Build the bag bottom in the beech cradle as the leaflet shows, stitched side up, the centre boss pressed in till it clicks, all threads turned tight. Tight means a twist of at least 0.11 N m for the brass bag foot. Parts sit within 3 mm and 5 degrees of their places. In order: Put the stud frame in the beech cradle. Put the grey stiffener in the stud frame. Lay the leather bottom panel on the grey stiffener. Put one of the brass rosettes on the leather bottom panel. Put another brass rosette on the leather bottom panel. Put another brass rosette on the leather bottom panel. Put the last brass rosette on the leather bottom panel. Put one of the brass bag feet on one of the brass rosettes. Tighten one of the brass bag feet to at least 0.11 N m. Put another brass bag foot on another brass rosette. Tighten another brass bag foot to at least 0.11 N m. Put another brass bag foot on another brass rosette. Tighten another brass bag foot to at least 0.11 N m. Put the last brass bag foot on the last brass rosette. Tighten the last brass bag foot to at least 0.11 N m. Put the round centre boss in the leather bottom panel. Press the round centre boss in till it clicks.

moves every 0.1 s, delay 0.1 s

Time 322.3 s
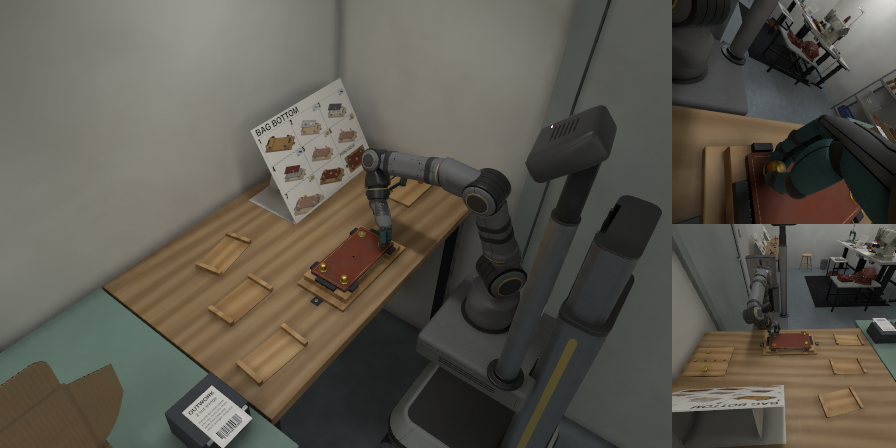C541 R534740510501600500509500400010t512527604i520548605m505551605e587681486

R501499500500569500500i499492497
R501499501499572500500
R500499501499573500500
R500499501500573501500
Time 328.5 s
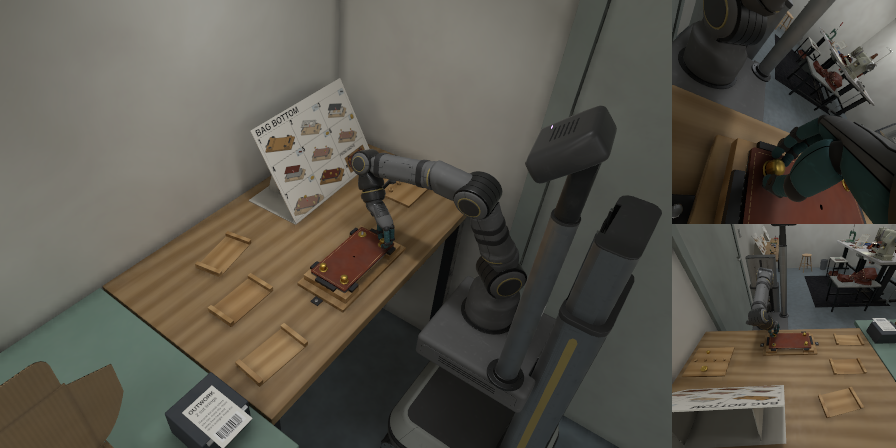C541 R534740510500600500536500407020t513523604i520555606m505555605e582683485

R500500501500502500500
R500500501500504500500t500505500i500493499m500495500
R500500501500506500500t500501500i500498499m500495500
R500500501500509500500t500504499i499496499m500498499
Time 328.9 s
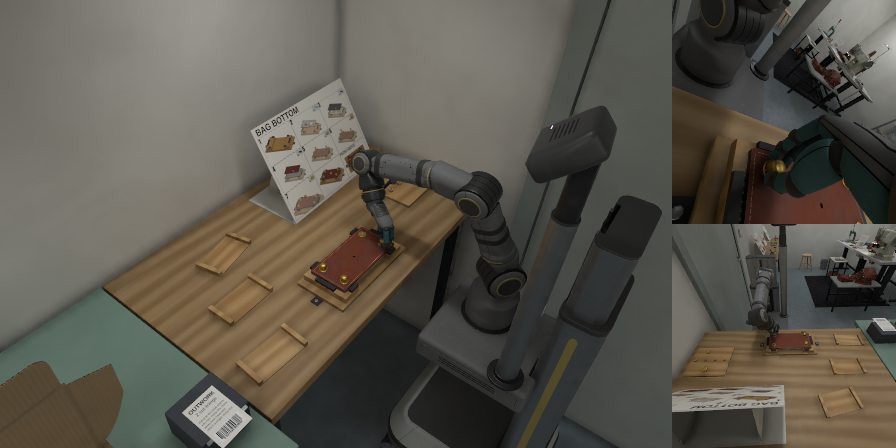C541 R534740510500600500534500406012t513526605i521551606m505552606e582683486

R500500501500513500500t501509497i499494498m500497498
R500499501500524500500t501511497m500497498
R500499501500537500500t502510497m500496498
R501499501500552500500t502509497i498494498
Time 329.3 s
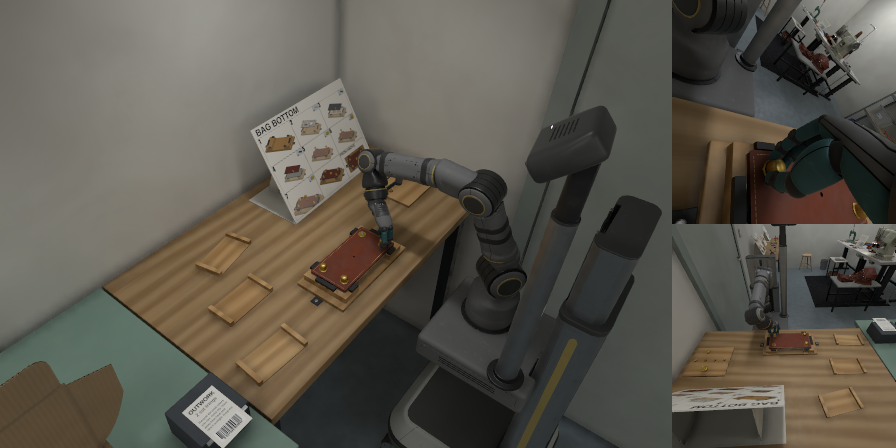C541 R534740510500600500515500401010t512528604i521549606m505551605e585682486

R501499500500563500500
R501499501500569500500
R500499500499572500500t502510497m500495498
R500499501499573501500t502511497i498493498
